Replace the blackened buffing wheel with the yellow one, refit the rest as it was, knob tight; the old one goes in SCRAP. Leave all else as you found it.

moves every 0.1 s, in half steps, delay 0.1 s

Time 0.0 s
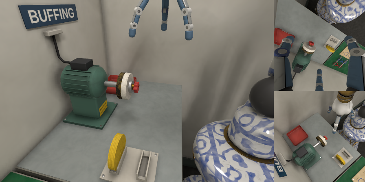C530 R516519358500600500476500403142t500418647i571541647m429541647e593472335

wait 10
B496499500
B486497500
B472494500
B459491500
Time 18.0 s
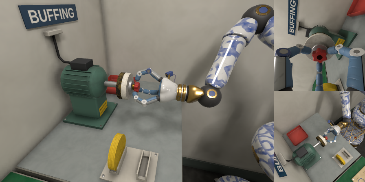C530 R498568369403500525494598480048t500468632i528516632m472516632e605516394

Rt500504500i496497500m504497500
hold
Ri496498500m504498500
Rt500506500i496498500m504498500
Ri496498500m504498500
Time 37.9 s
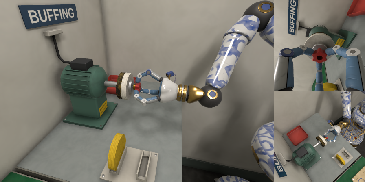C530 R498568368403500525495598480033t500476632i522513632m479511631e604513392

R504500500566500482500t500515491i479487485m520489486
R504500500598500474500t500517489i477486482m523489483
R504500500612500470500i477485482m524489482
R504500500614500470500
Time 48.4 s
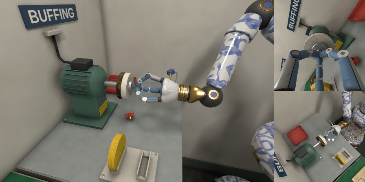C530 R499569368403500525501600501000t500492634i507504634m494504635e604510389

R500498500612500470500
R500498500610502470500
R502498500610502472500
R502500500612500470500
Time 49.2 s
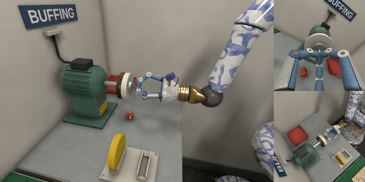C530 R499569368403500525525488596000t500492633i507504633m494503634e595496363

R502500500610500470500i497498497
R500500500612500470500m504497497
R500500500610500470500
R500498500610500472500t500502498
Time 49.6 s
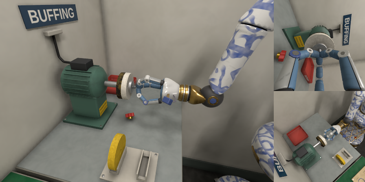C530 R500569368403500525514418556000t500492633i507504633m494503634e592494353

R502500500610502472500
R502500500612502470500
R500500500612500470500i497498498
R500500500610500470500
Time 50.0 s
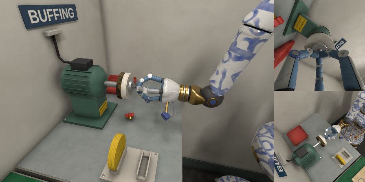C530 R500569368403500525495402479000t500492633i507504633m494503633e590493344

R500500500610502470500m503498497
R502500498610502472500
R502500498612500472500
R500500500612500470500
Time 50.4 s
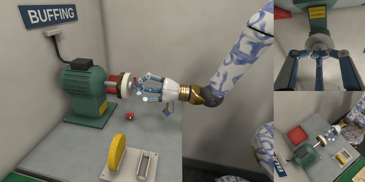C530 R500569368403500525478451416000t500492633i507503633m494503633e588494335

R500500500610502470500
R500500500610502472500
R502500500610500470500
R502500500612500470500
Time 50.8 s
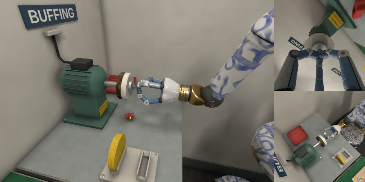C530 R500569368403500525476532408000t500492633i507504633m494503633e585496325

R502500500612500472500t500502499
R500500500612500472500
R500500500610502472500
R500498500610502472500m503499497
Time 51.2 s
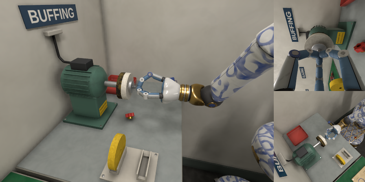C530 R500569368403500524491592461000t500492633i507504633m494503633e583502312

R500498498586500478500
R500498498546500488500
R502500502
hold
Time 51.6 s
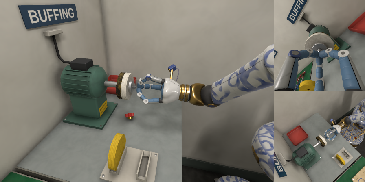C530 R500569368403500524506598520000t500492633i507504633m494503633e581510300

hold
R500500500
R502502500498500500500
R520514496494500496500
R538526492488502488500
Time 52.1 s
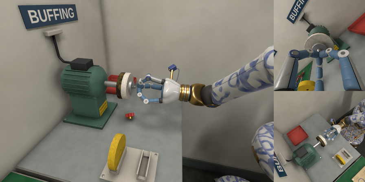C530 R500569368403500525506598520000t500492633i507504633m494504633e581510300

R536540492484502482500
R524550500480502476500
R510556506478502474500
R502558508478502474500
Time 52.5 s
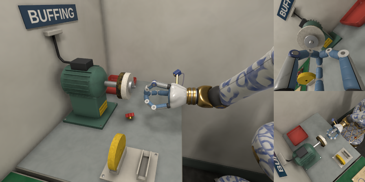C530 R507577367404514525517598510000t500492633i507504633m494504633e583506301

R494562510480502474500
R486562514482504476500
R480556516484504480500
R478546514488504484500
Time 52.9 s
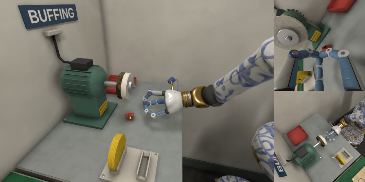C530 R506591369409534524534594495000t500492633i507504633m494504633e581506306

R486526508
hold
hold
hold
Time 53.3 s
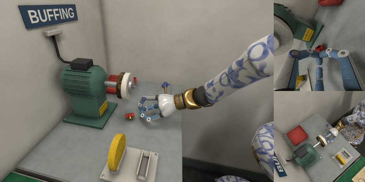C530 R503597371412542523541591490000t500492633i507504633m494504633e578509309

Rt500502502i498499500m502499500
Rt500502503i507504504m493504504
Ri506504504
Rt500502503i506504504m493504504
Rt500503502i507504503m493504503
Rt500503502i506504503m494503503
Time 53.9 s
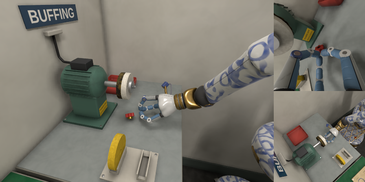C530 R503597371412542523541591490007t500494636i512507637m488507637e579508309

Rt500504501i506504503m494503503
Rt500504500i506504503m494503503
Ri507504503m493504503
Rt500502500i507503503m493504503
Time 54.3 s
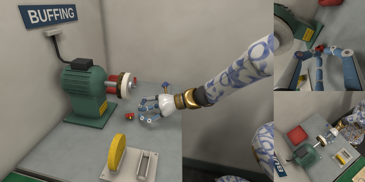C530 R503597371412542523541591490015t500498638i519512640m481511640e579508309

Rt500501501i507504502m493504502
Rt500499503i507504502m493504502
Rt500498504i504502502m495503502
Rt500497504i507504502m493504502
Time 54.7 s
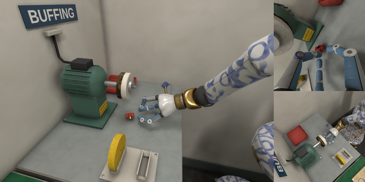C530 R503597371412542523541591490026t500499639i527516643m474515643e579508309

Rt500496504i507504502m493504502
Rt500496503i507504501m493504501
Rt500496503i506503501m493504501
Rt500497503i504502501m495503501
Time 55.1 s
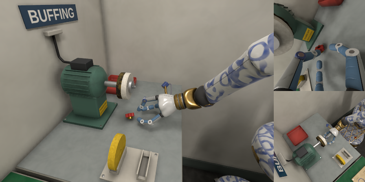C530 R503597371412542523541591490040t500495644i535520645m466520646e579508309

Rt500498502i503502501
hold
hold
hold
R484502506
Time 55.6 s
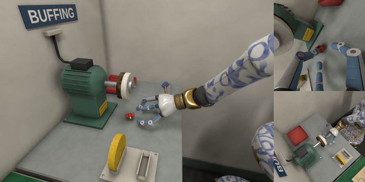C530 R503597371412542523541591490049t500492647i539522646m461522647e579508309

R468502510
R462506510
R468506506e490510514
R476510502e490510510
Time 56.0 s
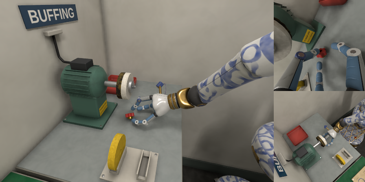C530 R497598372412542523541591490049t500492647i539522646m461522647e577511310

R484512500e492510504
R492508492e496508494
R500502486e502500490
R504498484e506496488
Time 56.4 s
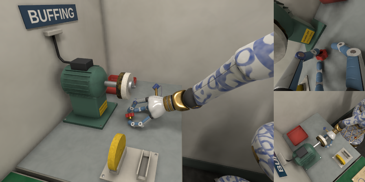C530 R494600372412542523541591490049t500492647i539522646m461522647e575513311

R506498484e506496488
R504500486e506498488
R500500488e504500490
R492502494e500502496
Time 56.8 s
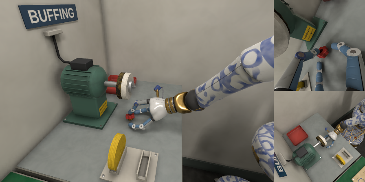C530 R495600368412542523541591490049t500492647i539522646m461522647e576512308

R488502500e496504502
Re496504502
R498500502
hold
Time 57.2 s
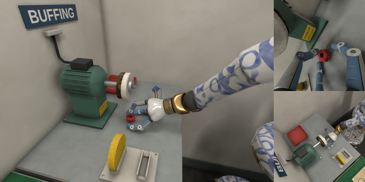C530 R493601368412542523541591490049t500492647i539522646m461522647e576513308

hold
hold
Ri497498501m503498501
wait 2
Ri497498501m503498501
Ri497498501m503498501
Rm503498501
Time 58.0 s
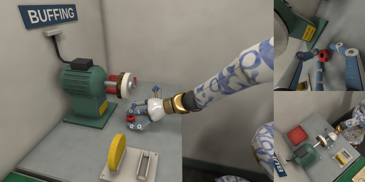C530 R493601368412542523541591490045t500492647i536521648m464521648e576513308

Ri497498501m504498501
Ri496498501m504498501
Ri496498500m505497500
Ri495497500m505497500
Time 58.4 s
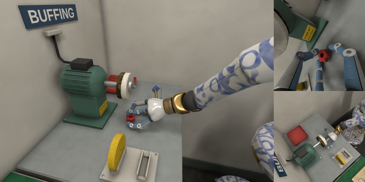C530 R493601368412542523541591490039t500492647i533519649m468518649e576513308

Ri495497500m506497499
Ri495497500m506497499
Ri495497499m506497499
Ri494497499m505497499
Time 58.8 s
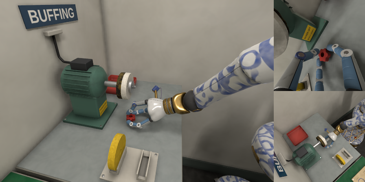C530 R493601368412542523541591490030t500492647i527516649m474515649e576513308

Ri494497499m505497499
Rm505497499
Rm506498499
Rm506499499
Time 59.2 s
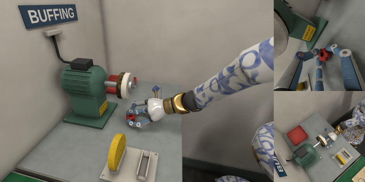C530 R493601368412542523541591490027t500492647i525514649m475513648e576513308

Ri495499499
Rm505500499
hold
hold
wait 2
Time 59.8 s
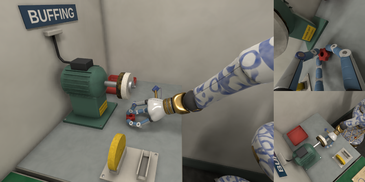C530 R493601368412542523541591490027t500492647i526513649m476513649e576513308

R508484496
R520472490
R538476478
R552488466
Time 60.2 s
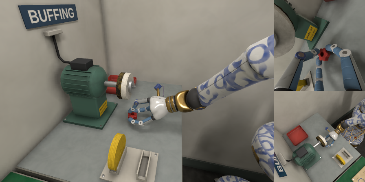C530 R496597367412542523541591490027t500492647i526513649m476513649e578510308

R560496460
R562498458
R562500458
R558500460
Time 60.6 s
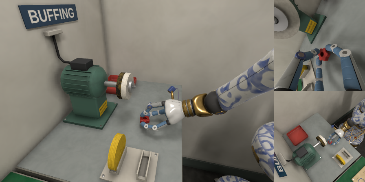C530 R509596358412542523541591490027t500492647i526513649m476513649e584505301

R544508468
R528518480
R514524490
R506524498
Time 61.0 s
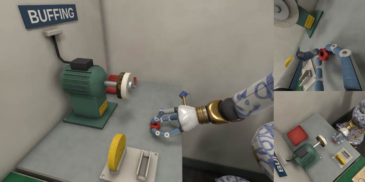C530 R517599353412542523541591490027t500492647i526513649m476513649e588504296

R500514500
hold
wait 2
Ri505503500m495503500
hold
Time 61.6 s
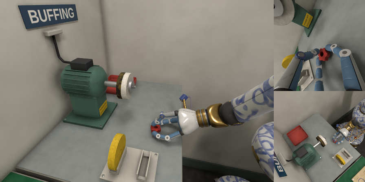C530 R517601352412542523541591490027t500492647i526513649m476513649e586507295

hold
Ri504503500m496503500
Ri502502499m497502499
Ri502503499m497502499
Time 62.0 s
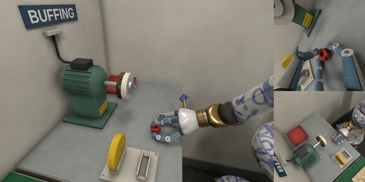C530 R517601352412542523541591490035t500492647i531516649m471516649e586507295

Ri502503499m497502499
Ri503502499m497502499
Ri503502499m497503499
Ri503502499m497503499
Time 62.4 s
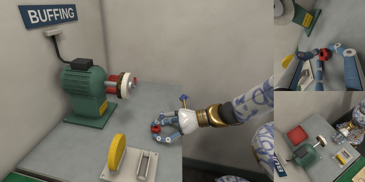C530 R517601352412542523541591490040t500492647i533519648m467518648e586507295

Ri504502499m496503499
hold
R500496500t500488501i500500497m500500497
R500474500t500470495i497498494m503498494
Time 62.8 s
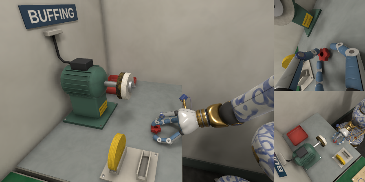C530 R517601352412542523541591490046t500492647i537521647m464521647e586507295

R500450502496500500500t500471494m503498494
R500438504484506506500i497498494m503498494
R496442506470514512500t500494495i498499496
R494458508454522520500t500500499i497499499m502499499
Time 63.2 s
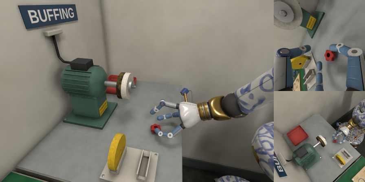C530 R517593353412542522539591485059t500463642i533519641m467519640e592499298

R492474512440528526500t500506499i492496498m508496498
R490482512434530530500t500501499i500500499m501500500
R490484512432528530500t500502500i496498498m504497498
R492482512432526530500t500497499i504502500m496502500
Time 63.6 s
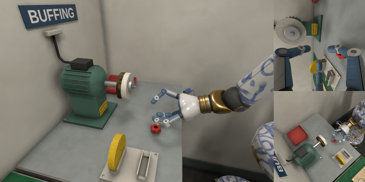C530 R516586355410536524517581444050t500466640i528516638m472516638e595492307

R492484512430524530500t500498499
R492484512430522530500
R492482512430520530500
R490482512430520530500
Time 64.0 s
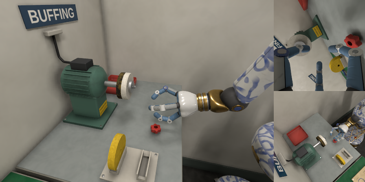C530 R514582357407528524490544411056t500464638i531518638m469518638e594490316

R490484512430518530500
R492484512430516530500
R492482512428516530500
R492482512428514530500
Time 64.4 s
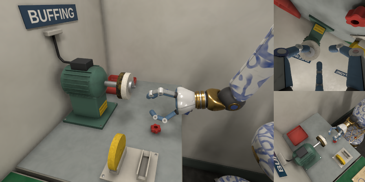C530 R512578360405520525473490404057t500463638i531518638m468518638e593490324

R492484512428512530500
R492484512428510530500
R490484512428508530500
R490484512428508530500
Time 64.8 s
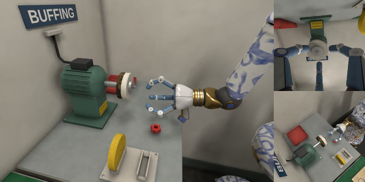C530 R510574362404513525472438426057t500463638i531518638m468518638e592490331

R490484512428506532500
R490484512428504532500
R486484514430502530500
R468486516444502522500
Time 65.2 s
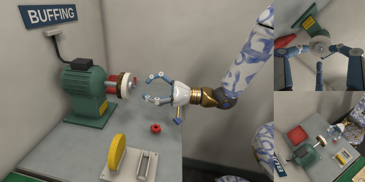C530 R508571365403504525488405470057t500463638i532518638m468518638e592491338

R452492518462500516500
R448496516482500508500
R454498514
R466498510
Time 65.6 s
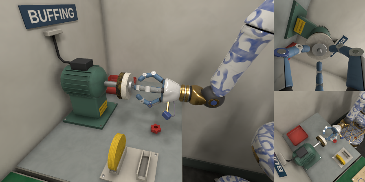C530 R499569368403500525500400500057t500463638i532518638m468518638e589493342

R476500508
R486500504
hold
hold
